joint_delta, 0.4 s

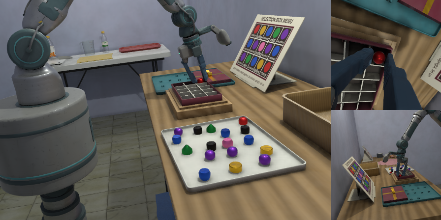R joints 6 37 103 -6 26 108, 630 -75 74, 22 -7 -97, 92 -32 23, 28. Torso joints 157. Base. Camera -7 -1086 376, 39 86 -33, 89 -44 -11

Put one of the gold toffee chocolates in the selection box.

R500500500500500500512 B500500500
